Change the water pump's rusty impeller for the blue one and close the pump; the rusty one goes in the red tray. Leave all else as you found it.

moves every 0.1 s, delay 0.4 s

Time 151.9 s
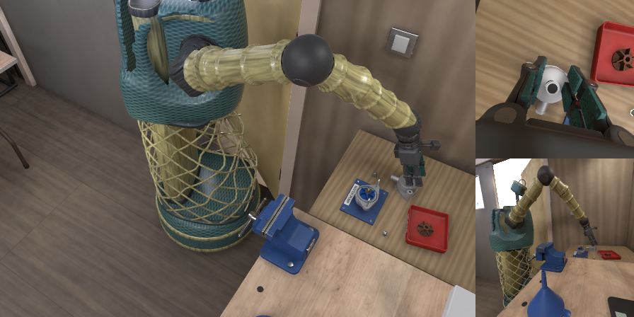C550 R650782462536591481454500411036e542650445

R500486501
R499472500
R497458500e478485494
R495450500e473484492
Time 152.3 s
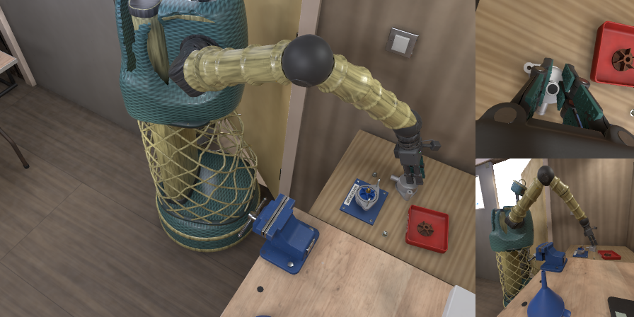C550 R650782462536592481454500411018e542650445

R492448497e470483492
R489451495e469483492
R484461494
R479472492
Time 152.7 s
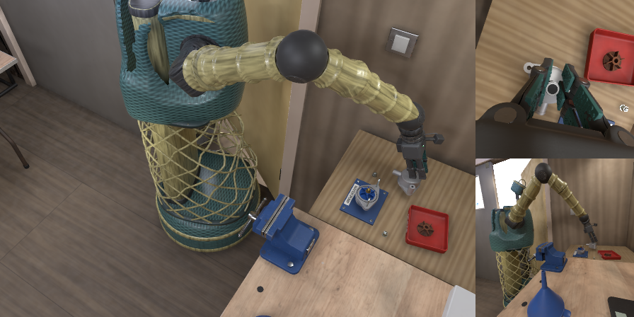C550 R649769462536591481454500411018e533644443

R472487489
R467496487
R460503485e464499482
R455504484e459501480
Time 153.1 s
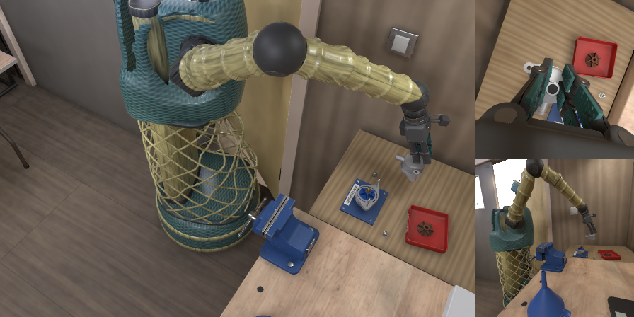C550 R642749459536591482454500411018e520638439

R453507483e458503481
R457509484e463504483
R468514489
R481516493
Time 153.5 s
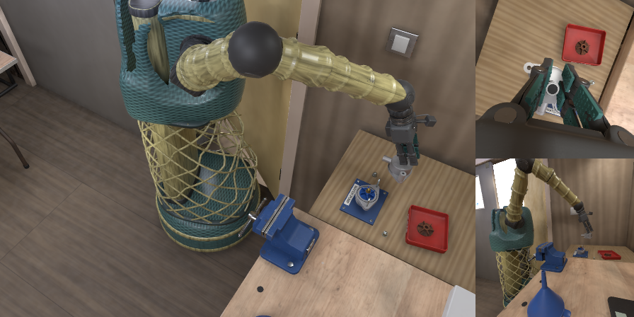C550 R628749454536591482454500411018e504637432

R491514497
R497509500
R499506501
R500504501
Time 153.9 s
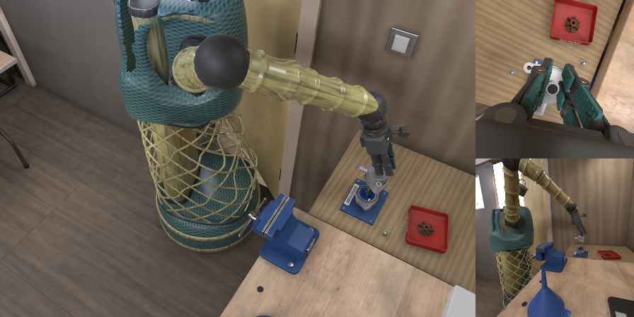C550 R612754447536591482454501411018e493638427

R500502500
hold
hold
hold
